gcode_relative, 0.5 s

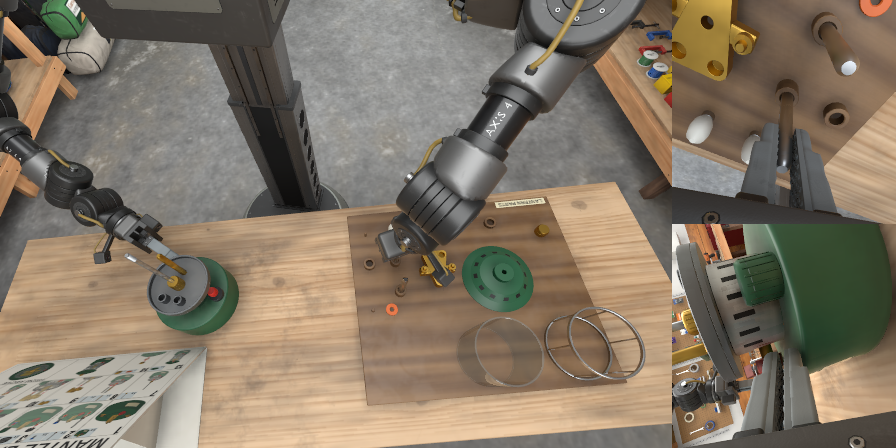R 474 -19 85, 35 89 -30, -11 -27 -96, 3. L 383 458 97, -18 -10 -98, 49 -87 0, 11. Base. Camera 651 413 735, -43 -13 -89, -17 98 -6

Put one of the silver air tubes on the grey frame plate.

T1 G91 G1 X0.0 Y0.0 Z0.0 A0.0 B0.0 C0.0 S7.1
T2 G91 G1 X16.7 Y-38.5 Z47.2 A0.0 B-0.1 C0.3 S0.0
